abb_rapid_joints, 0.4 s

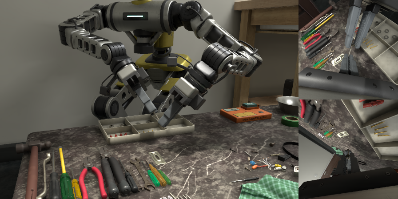R joints 77 -11 -95 57 -95 32 -50, 498 262 521, 24 72 -65, -82 -22 -53, 13. L joints 31 52 -23 86 86 -76 -86, 508 303 496, 29 -54 -79, -94 -1 -34, 2. Torso joints 19. Camera 1112 553 739, -87 -42 -27, -44 90 0
T_ROB_R: MoveAbsJ [77.3,-11.0,-95.5,57.1,-95.3,31.8,-49.5], vmax, fine, tool0;
T_ROB_R: g_MoveTo 13.3;
T_ROB_L: MoveAbsJ [31.2,52.0,-22.9,85.9,86.2,-76.2,-85.8], vmax, fine, tool0;
T_ROB_L: g_MoveTo 2.3;
Set_torso [18.7];

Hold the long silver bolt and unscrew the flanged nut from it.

T_ROB_R: MoveAbsJ [78.3,-10.9,-96.9,57.2,-93.3,31.0,-106.1], vmax, fine, tool0;
T_ROB_R: g_MoveTo 0.0;
T_ROB_L: MoveAbsJ [31.2,52.0,-22.8,85.9,86.3,-76.3,-86.0], vmax, fine, tool0;
T_ROB_L: g_MoveTo 0.0;
